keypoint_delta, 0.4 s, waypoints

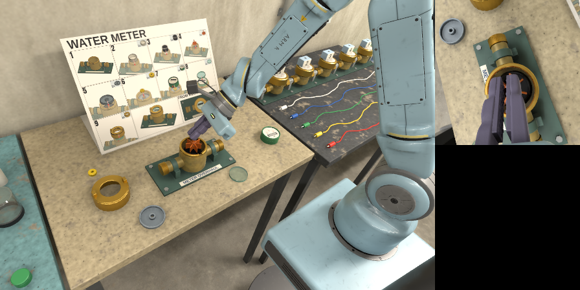R -7 459 511, -64 71 -31, -44 0 90, 4. Camera 579, 8 69 72, 99 -11 0

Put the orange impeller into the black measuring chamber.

R500530500498500504502500496
